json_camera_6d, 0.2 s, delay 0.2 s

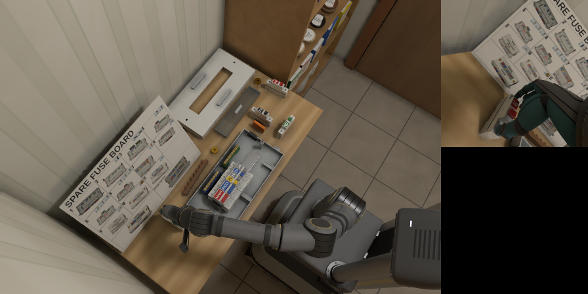R -151 226 1227, -2 37 93, -84 -52 18, 39, tips 12 4 105, 13 74 105, 5 37 63. Base. Camera 1290, 3 -37 -93
{"arm": {"position": [-0.151, 0.226, 1.227], "rotation": [-0.547, 0.774, -0.319, -0.837, -0.517, 0.181], "gripper": 0.039, "thumb": [0.012, 0.004, 0.105], "index": [0.013, 0.074, 0.105], "middle": [0.005, 0.037, 0.063]}, "base": [0.000, 0.000, 0.000]}

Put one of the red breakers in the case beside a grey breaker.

{"arm": {"position": [-0.150, 0.226, 1.227], "rotation": [-0.547, 0.774, -0.319, -0.837, -0.517, 0.181], "gripper": 0.029, "thumb": [0.013, 0.010, 0.105], "index": [0.013, 0.065, 0.105], "middle": [0.005, 0.037, 0.063]}, "base": [0.000, 0.000, 0.000]}
